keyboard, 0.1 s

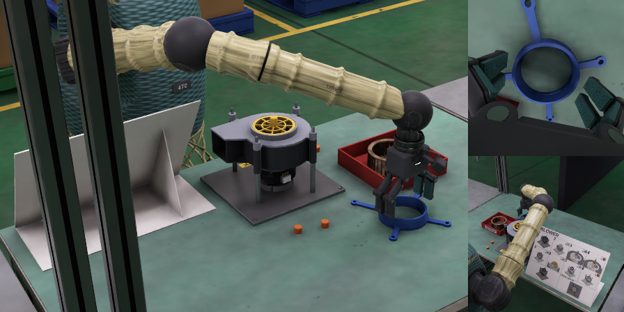R 339 954 1462, 0 100 -1, -80 -1 -60, 112. Base. Camera 987, -2 49 87, 100 4 0

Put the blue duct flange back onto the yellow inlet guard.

> d1 f5
